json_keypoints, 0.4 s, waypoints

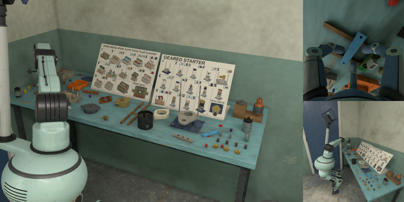R 456 512 17, 1 -1 -100, 100 0 1, 47, tips 0 -31 133, 27 15 133, -27 16 133. Base. Camera -833 -809 783, 82 38 -44, 43 -91 1
{"arm": {"points": [454.3, 513.0, 137.0, 422.6, 512.2, 16.5, 489.5, 512.3, 17.5], "thumb": [0.0, -31.4, 132.9], "index": [27.0, 15.5, 132.5], "middle": [-27.4, 15.9, 132.5]}, "base": [0.0, 0.0, 0.000]}

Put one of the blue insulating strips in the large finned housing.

{"arm": {"points": [456.8, 511.6, 131.7, 423.5, 511.2, 11.8, 489.1, 511.5, 11.5], "thumb": [0.0, -29.5, 132.8], "index": [25.1, 14.5, 132.5], "middle": [-25.3, 14.9, 132.4]}, "base": [-0.1, 0.0, 0.000]}
